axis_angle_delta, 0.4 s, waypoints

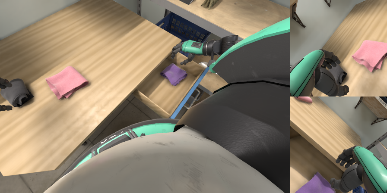R 356 -411 835, 25 14 -96, 83 48 28, 43, tips 15 18 124, 21 76 125, 4 76 125, -13 76 121, -27 79 109. L 424 265 954, 14 -2 -99, -98 16 -15, 62, tips 15 -9 125, 21 -86 126, 4 -86 126, -13 -86 122, -28 -88 109. Base. Head -30 62. Camera 96 -32 1294, 31 -23 -92, -50 -87 5

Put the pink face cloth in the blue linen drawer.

right position: 3.9 11.7 3.7; rotation: 0.04 -0.03 1.00 28.4; gripper: 4.3; thumb: 0.0 0.0 0.0; index: 0.0 0.0 0.0; middle: 0.0 0.0 0.0; ring: 0.0 0.0 0.0; little: 0.0 0.0 0.0
left position: 0.1 0.0 0.0; gripper: 6.2; thumb: 0.0 -0.1 0.0; index: 0.0 0.0 0.0; middle: 0.0 0.0 0.0; ring: 0.0 0.0 0.0; little: 0.0 0.0 0.0
base: 0.0 0.0 0.0
head: 0.1 -0.1
